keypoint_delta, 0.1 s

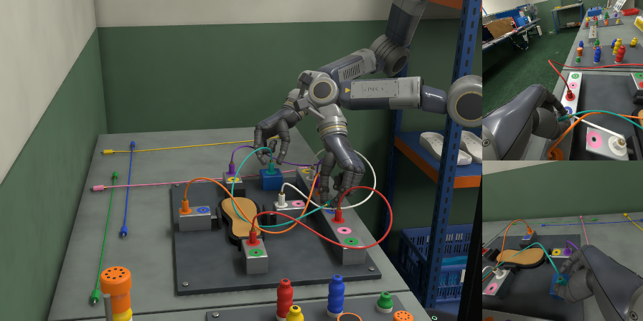R 71 512 1259, 0 73 -68, -100 4 3, 11, tips 15 29 124, 15 66 125, 7 44 74, -9 40 66, -21 39 59. L 183 527 1072, -32 91 -28, -65 0 76, 2, tips 15 -35 124, 16 -60 125, 7 -44 72, -9 -40 64, -21 -40 58. Base. Camera 593, 0 38 93, 100 0 0

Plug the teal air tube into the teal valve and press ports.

R505500483499500501508500500t500500500i500501500m500500500r500500500l500500500 L511501487504499495499499502t500498499i500501500m500500499r500500499l500500500 B503496487
